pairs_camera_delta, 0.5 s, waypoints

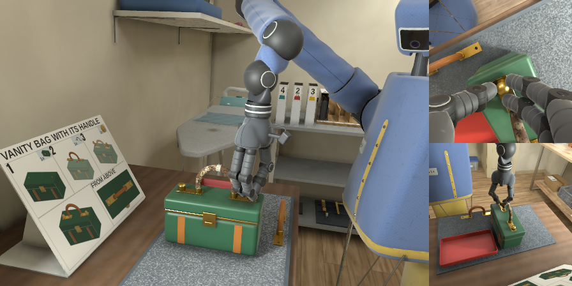R 90 110 850, -4 96 26, -67 17 -72, 9, tips 0 -16 176, 15 16 178, -15 13 178. Camera 496, 5 -96 -27

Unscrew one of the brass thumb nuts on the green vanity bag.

position x=-2 y=+0 z=+0 rotation rx=+1.7 ry=-35.4 rz=-9.8 grip=-9 thumb thumb_x=+0 thumb_y=+11 thumb_z=-4 index index_x=+0 index_y=-9 index_z=-3 middle middle_x=+0 middle_y=-6 middle_z=-3
